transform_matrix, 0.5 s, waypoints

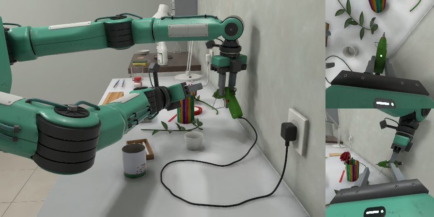R 698 200 181, 68 74 -3, 69 -62 37, 64. L 822 242 160, -6 7 -100, 89 45 -2, 27. Base. Camera 636 -802 438, -3 95 -30, 100 2 -4
right matrix: -0.255 0.690 0.677 0.698 0.266 -0.623 0.735 0.200 0.930 0.368 -0.025 0.181; gripper: 0.064
left matrix: -0.451 0.891 -0.057 0.822 0.888 0.454 0.068 0.242 0.087 -0.020 -0.996 0.160; gripper: 0.027
base: 0.000 0.000 0.000

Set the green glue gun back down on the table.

right matrix: -0.255 0.690 0.677 0.698 0.268 -0.623 0.735 0.201 0.929 0.369 -0.026 0.181
left matrix: -0.299 0.954 0.002 0.826 0.954 0.299 -0.002 0.242 -0.003 0.002 -1.000 0.082; gripper: 0.020
